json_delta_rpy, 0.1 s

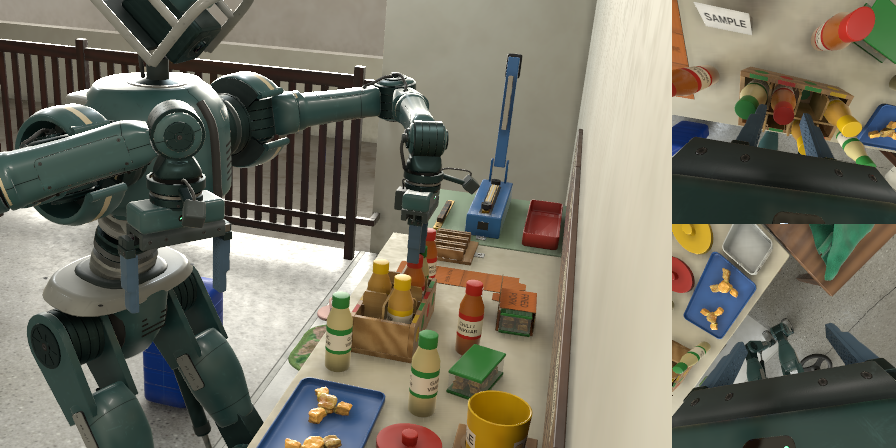R 359 -311 259, -1 -1 -100, -35 -94 1, 110. L 422 244 154, 1 -1 -100, 27 -96 1, 48. Base. Camera 1011 -1000 703, -49 80 -35, 84 54 5

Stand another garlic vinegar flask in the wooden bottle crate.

{"left": {"position": {"x": 7.8, "y": -12.2, "z": 12.1}, "rotation": {"roll": 0.1, "pitch": 0.1, "yaw": 0.0}, "grip": 0.46}}
